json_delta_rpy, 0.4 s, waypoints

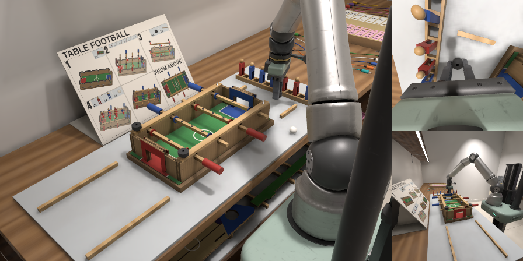R 421 -398 46, 0 0 -100, -31 95 0, 25. Base. Camera -189 637 715, 57 -59 -57, -74 -67 -4

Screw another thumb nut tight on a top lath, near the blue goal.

{"arm": {"position": {"x": 42.7, "y": 47.9, "z": 47.3}, "rotation": {"roll": -0.1, "pitch": 0.0, "yaw": 35.7}, "grip": 0.14}, "base": {"forward": 0.0, "left": -0.1, "turn_left": 0.0}}
